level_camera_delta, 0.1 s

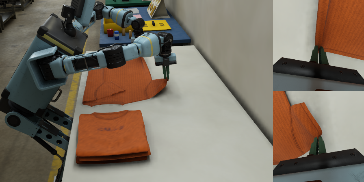R 137 704 1722, 6 100 0, 100 -6 4, 4. L 3 743 2233, 5 100 -1, -100 5 -4, 6. Base. Camera 1584, -1 41 91, 100 3 0

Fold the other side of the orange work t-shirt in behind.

R487475500500500497502 L495492500500500496501 B500500500
